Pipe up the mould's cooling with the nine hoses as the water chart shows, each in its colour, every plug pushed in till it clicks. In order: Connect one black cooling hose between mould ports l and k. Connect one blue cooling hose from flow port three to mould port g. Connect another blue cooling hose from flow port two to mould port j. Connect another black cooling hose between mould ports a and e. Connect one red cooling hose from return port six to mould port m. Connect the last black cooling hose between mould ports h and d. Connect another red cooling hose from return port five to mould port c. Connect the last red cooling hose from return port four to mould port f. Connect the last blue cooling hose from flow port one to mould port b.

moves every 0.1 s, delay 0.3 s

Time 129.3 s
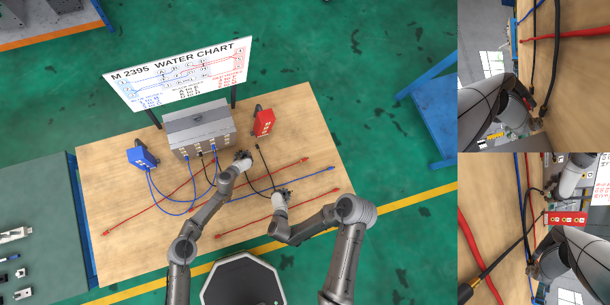C576 R572828279567565537452500588002t516538634i517564636m507549568r489547560e605726254 L518832330488564576401499485013t515470634i517428635m507453580r489457571e458767218

Rt508520493 L499500497t501496500i501505500
Rt509520493 Lt501495500i501506500
Rt509520493 Lt500499500i500502500
Rt509519493 L498501498t502484495i503516494m500500499r500500499
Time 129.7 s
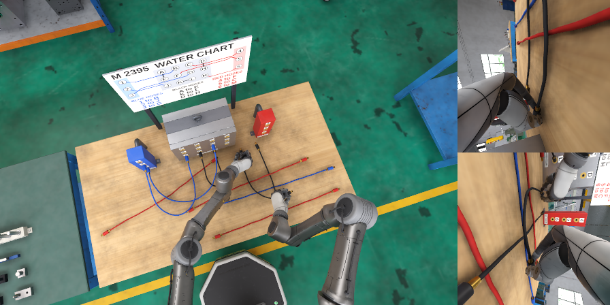C576 R572828279567565537452500588002t516538634i517564636m507549568r489547560e605726254 L518835330490564576401500486006t516465635i517434636m507453580r489457571e461770217

Rt509519493 L498500498t504468485i506531484m500500497r500500497
Rt509519493 L498498497t506456475i509542474m500500496
Rt509519493 L499494495t506458476r500500497
Rt509519493 L499488494t505460479i508540476m500500497r500500497
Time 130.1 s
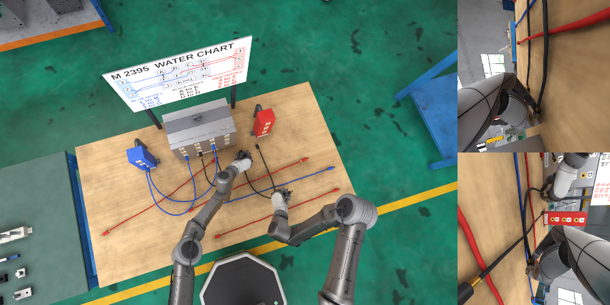C576 R573828279567565537452500588002t516538634i517564636m507549568r489547560e605726254 L518835331490564576401500486002t516463635i517436636m507453579r489457570e462770217

Rt509519493 L500484492t504469485i507535482m500500497r500500497
Rt508519493 L500484492t502476490i505528487m500500497r500499497
Rt508519493 L500487494t502482493i504522491m500500497r500499497
Rt508519493 Lt502481493m500500497r500499497
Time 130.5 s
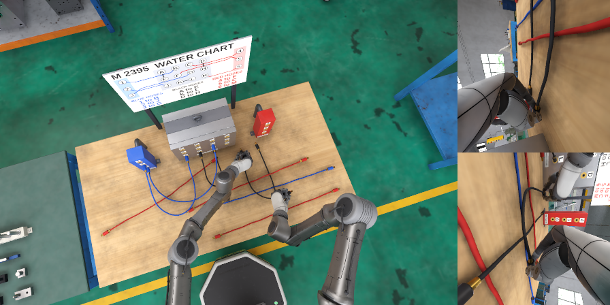C576 R572828279567565537452500588002t516538634i517564636m507549568r489547560e605726254 L518832330489564576401500486000t517461633i517436636m507453575r489457566e458768218

Rt509519493 Lt501481493m500500497r500499497
Rt508519493 Lt502481493m500500497
Rt508519493 Lt502480493m500499497r500499499
Rt508519493 Lt502480493r500498499
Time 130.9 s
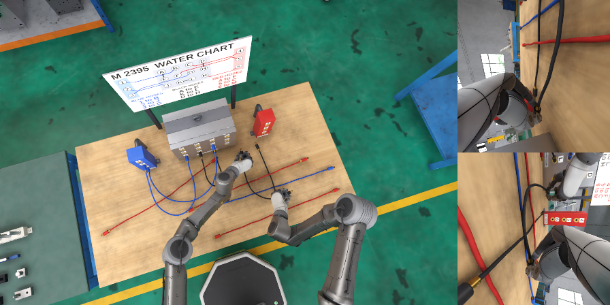C576 R572828279567565537452500588002t516538634i517564636m507549568r489547560e605726254 L519828328489564576401500486001t517462634i520436636m507453571r489456562e454765218

Rt508519493 Lt503480493m500499499
Rt508519493
Rt508519493
Rt508519493i504476490
R496496499500498500500t508519493 L497496496
R488490502500494500500t508519493e505499498 L491489494
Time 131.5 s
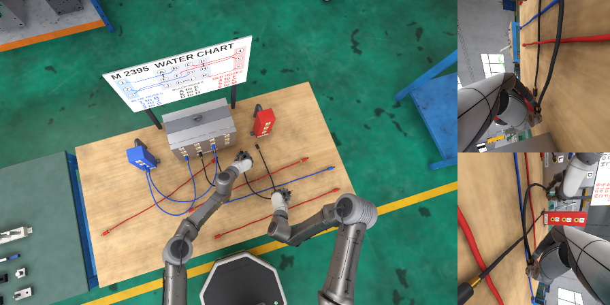C576 R572828279567565537452500588002t516538634i517564636m507549568r489547560e605726254 L518828328489564576401500486002t517462634i520436636m507452568r489453560e454765218

R480483504500490500500t509519493i502475489e510498496 L483481490500499500500
R473480506500486500500t509521492i502474488r500499500e513499495 L478472485499498500500
R469478508500483500500t510526490i504470486e515499494 L476466481t505476491i502526489
R467479508500482500500t510531487i507467484e515502494 L476464478499499500500t506471488i503530486
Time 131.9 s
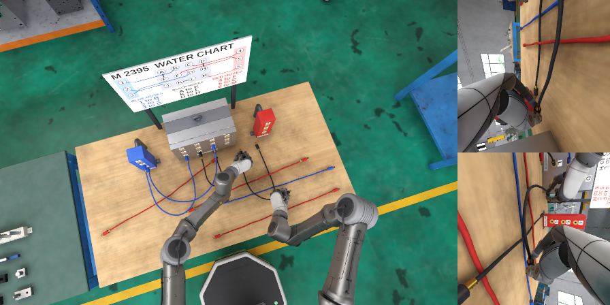C576 R570826280565565539448500586002t517538634i520564636m507549568r489547560e606726253 L517826328489564576401500486002t517462634i520436636m507451568r489453560e450764218

R467481508500482501500t510535483i508464480e514504494 L476466478499498500500t507467485i506533483
R468481509500483501500t511539480i509460477e513502495 L475471480499498500500t507463482i508536480
R468481510500483501500t511542477i510457473e507496497 L474478483499498500500t508459478i509540476
R468481510500482501500t511542477 L473486485499498500500t508458477i510541475
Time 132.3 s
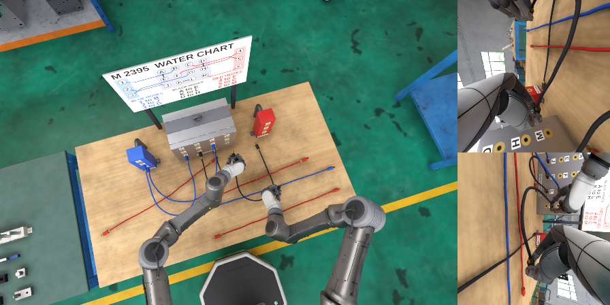C576 R557817284555565553430501571002t516538634i517563636m507549568r489546560e612725251 L507812320487564575401500484002t516462634i517437635m507452567r489453560e432753217

R467480510500482501500t511541478 L472491487499498500500t508458477
R467480509500482501500t511540478i511456473 L472496489499498500500t508459477
R467480509500482501500t511540478 L472498491500498500500t507460479i509541476
R468480509500482500500t511540478e494485500 L472499491500498500500t506464482i508538479
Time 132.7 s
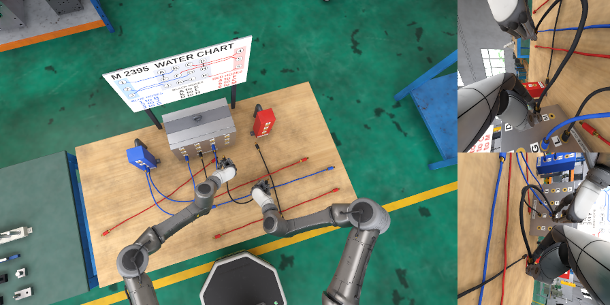C576 R542809289539565565414500551001t517539634i517564636m507549568r489546560e615723250 L496802313485565575402500481001t517461634i517436635m507452567r489453560e418744212

R468480510499482500500t511540478e493485500 L471499492499498500500t505471488i506531485m500499499r500500499
R467480510499482501500t511540478e492488501 L471499493499498500500t504479492i504524490
R467480510499483501500t511540478e492491502 L472499494500498499500t504481493i503521491
R468479510499483501500t511540478e491494502 L472500494500498499500t505480493i500522491
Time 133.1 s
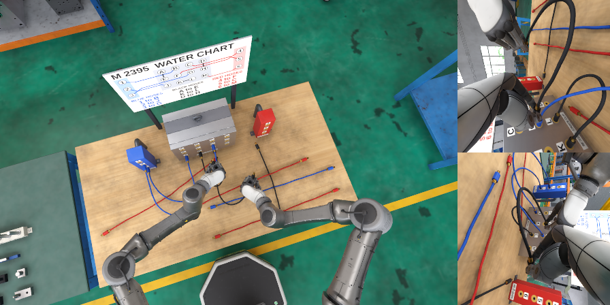C576 R527801294521565573404501526001t517539634i517564636m507549568r489546560e613717250 L483801309483565574403500478001t517461634i517436636m507452567r489453560e409743206

R468479510500482501500t511540478 L470499496499498500500
R468479511500482500500t510540478 L470499497499498500500t505479493i503521492m500501501r500500501
R468483514499483500500t510540478 L471501499500498500500t505479493i500521491
R469489517499485501500t510540478 L472506504500498500500t506479492
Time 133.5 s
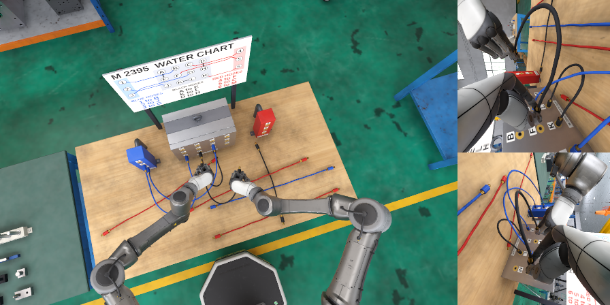C576 R512793299501566575400501501001t517539634i517564636m507549568r489546560e610712250 L471801307481566573403500475003t516463634i518437636m507451567r489453559e401742201

R475497520499488501500t510540478i511455472 L476510510t506479492i504520492
R484505521t510540478 L486512516500499501500t506479492
R492509519t510540478 L493510517t506479492
R497506514t510540478 L497505513t506475490i503525489
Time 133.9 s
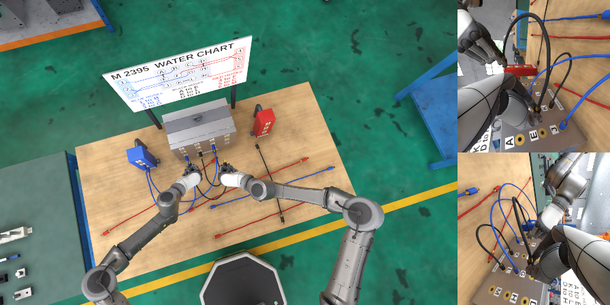C576 R497786306482566573403501476001t517539634i517564636m507549568r489546560e604712252 L458803307479566572404500472003t516463634i517437636m507452567r489453560e396741196

R498502507t510538480i510456474 L498501507t507474490i503526488
R499499502501500500500t509531486i508463480m500500499r500501499 L500499502t506480493i502521491
Rt508524491i506469486m500501498 Lt507480492
R500499498t508517494i504476490 Lt506479492
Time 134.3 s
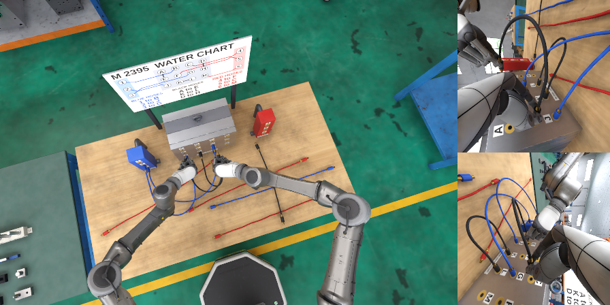C576 R492789314478567571404500471001t517539634i517564636m507549568r489546560e600719255 L453807314478566572404499471002t516462634i519437636m507452567r489453560e400743199

Rt508519493 Lt507479492
Rt509520493i501476489m500499501 L500499499t507479492
Rt509519493i493475488r500500501 Lt507479492
Rt509519493i497475488 L501499498t507479492
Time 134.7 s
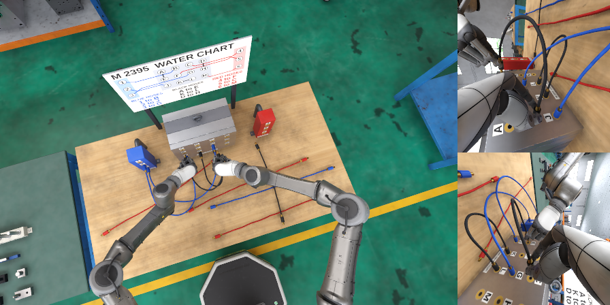C576 R492789315478566572404500470002t516538634i521563636m507550566r489547559e599720255 L453807315478566572404499471002t516462634i518437636m507452567r489453560e401743200

Rt510521492i504479491 L501500498t507479492
R501499499t510522492 Lt507479492
Rt510522492r500499500 L500499499t507479492
Rt510521493 Lt507479492
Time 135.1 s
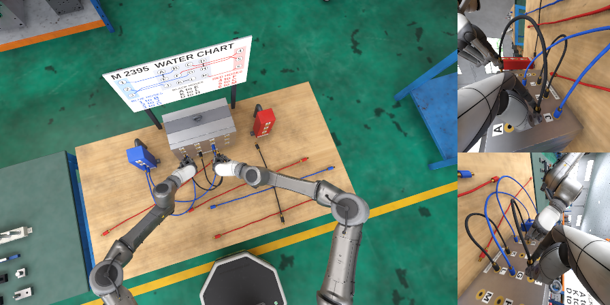C576 R492789315478566572404500470003t516537634i517562636m507549567r489547560e599720255 L453807315478566572404499471002t516462634i518437636m507452567r489453560e401743200

Rt510521493 Lt507479492
Rt510521493 Lt507479492
Rt510521492 Lt507479492
Rt510521492 L500499500500500499500t507479492
Rt510521492 L500499501t507479492
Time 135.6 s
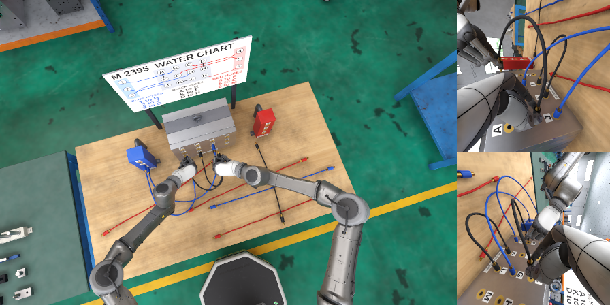C576 R492789315478566572404500471003t516537634i517563636m507549567r489546560e600720255 L453808315478566572404499471002t516462634i518437636m507452567r489453560e401743200

Rt510521493i504478491 L500499502t508479492
Rt510521493 L500499503t508479492
Rt510521493 L499499502t508479492
Rt510521493 L499499501t508479492
Rt510521492 L500499501t508479492
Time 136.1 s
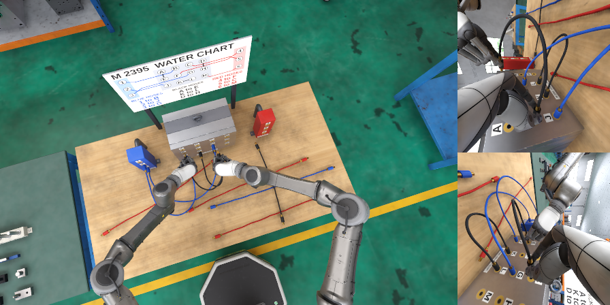C576 R492789315478566572404500471002t516537634i517563636m507549567r489546560e600720255 L453808316479566572404500471002t516462634i518437636m507452567r489453560e401743201

Rt510521492 L500499501t508479492
Rt510521492 L499499501t508479492
Rt510521493 L498498502t508478492i503523491
Rt510521493 L498499503t509473489i504527488
